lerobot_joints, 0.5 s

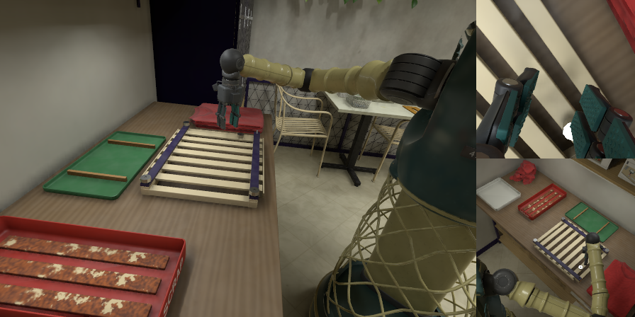R joints 115 121 75 121 81 103 101, 331 -740 88, 0 -2 -100, -98 18 0, 46. Torso joints 632. Base. Camera 971 -38 457, -62 -61 -49, -73 68 8
{"j1.pos": 115.3, "j2.pos": 120.8, "j3.pos": 75.1, "j4.pos": 120.6, "j5.pos": 80.6, "j6.pos": 102.7, "j7.pos": 100.5, "grip.pos": 41, "t1.pos": 631.9, "forward.pos": 0.0, "left.pos": 0.0, "turn_left.pos": 0.0}

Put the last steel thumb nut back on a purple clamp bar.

{"j1.pos": 110.5, "j2.pos": 124.4, "j3.pos": 76.2, "j4.pos": 126.8, "j5.pos": 81.9, "j6.pos": 99.9, "j7.pos": 119.2, "grip.pos": 41, "t1.pos": 632.1, "forward.pos": 0.0, "left.pos": -0.1, "turn_left.pos": 0.0}
